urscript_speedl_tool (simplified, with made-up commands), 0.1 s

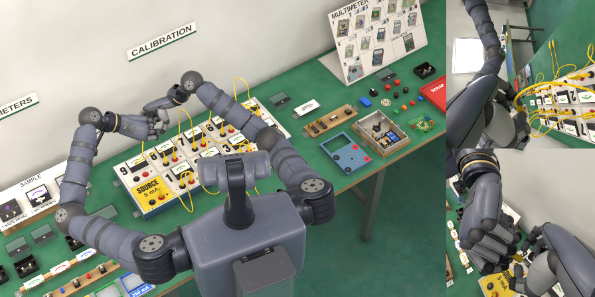R -331 1603 1380, -23 82 -52, -91 0 41, 14, tips 17 27 106, 18 67 108, 6 44 73, -10 40 62, -22 40 57. L -332 1594 1374, 35 71 61, -88 4 47, 1, tips 18 -34 107, 18 -56 109, 7 -45 62, -11 -43 55, -22 -42 50. Base. Camera 1894, -5 78 63, 100 6 0

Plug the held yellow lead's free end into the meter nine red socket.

right: speedl(in_tool([-0.094, -0.004, -0.101, 0.00, 0.00, 0.00]), a=5)
right: rq_move(219)
right: set_thumb([0.000, 0.000, 0.000])
right: set_index([0.000, 0.000, 0.000])
right: set_middle([0.000, 0.000, 0.000])
right: set_ring([0.000, 0.000, 0.000])
right: set_little([0.000, 0.000, 0.000])
left: speedl(in_tool([0.000, 0.000, 0.000, -0.03, 0.00, -0.03]), a=5)
left: rq_move(254)
left: set_thumb([0.000, 0.000, 0.000])
left: set_index([0.000, 0.000, 0.000])
left: set_middle([0.000, 0.000, 0.000])
left: set_ring([0.000, 0.000, 0.000])
left: set_little([0.000, 0.000, 0.000])
set_base([0.000, 0.000, 0.00])
